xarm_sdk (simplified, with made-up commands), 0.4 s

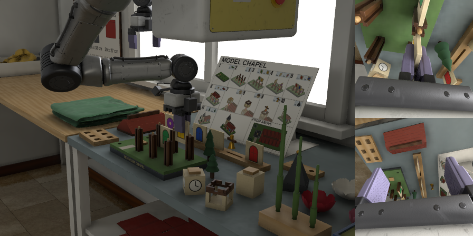R 640 -200 308, 0 0 -100, 0 -100 0, 94. L 208 -38 113, 0 1 -100, 0 -100 -1, 5. Base. Camera -730 705 459, 76 -59 -26, -61 -79 1
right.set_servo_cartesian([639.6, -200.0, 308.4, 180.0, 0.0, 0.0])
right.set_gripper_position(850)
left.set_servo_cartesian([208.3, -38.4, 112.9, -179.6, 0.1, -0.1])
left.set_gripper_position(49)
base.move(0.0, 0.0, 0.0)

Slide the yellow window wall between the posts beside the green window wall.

right.set_servo_cartesian([640.0, -199.8, 309.0, 180.0, 0.0, 0.0])
left.set_servo_cartesian([208.5, -38.5, 75.6, -179.6, 0.1, -0.1])
left.set_gripper_position(3)
base.move(0.2, 0.0, 0.0)
